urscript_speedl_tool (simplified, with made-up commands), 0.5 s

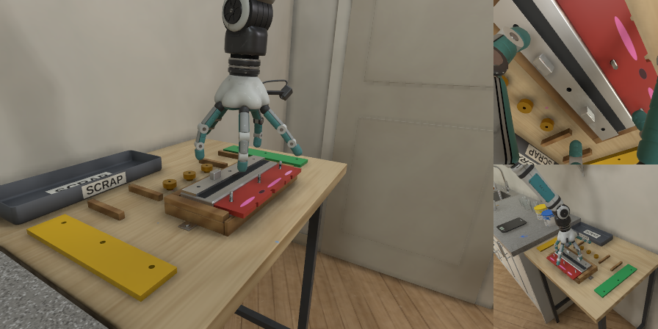R -12 164 574, -4 100 4, -50 1 -87, 145, tips 0 -80 146, 113 -36 129, 47 65 146, -48 65 146, -113 -37 129. Base. Camera 258, 1 32 95, 100 -3 0

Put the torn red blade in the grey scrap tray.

speedl(in_tool([-0.039, -0.026, -0.032, -0.07, -0.35, 1.70]), a=5)
rq_move(75)
set_thumb([0.000, 0.026, 0.000])
set_index([0.000, 0.000, 0.000])
set_middle([-0.022, -0.027, 0.000])
set_ring([0.021, -0.027, 0.000])
set_little([0.000, 0.000, 0.000])
set_base([0.000, 0.000, 0.000])
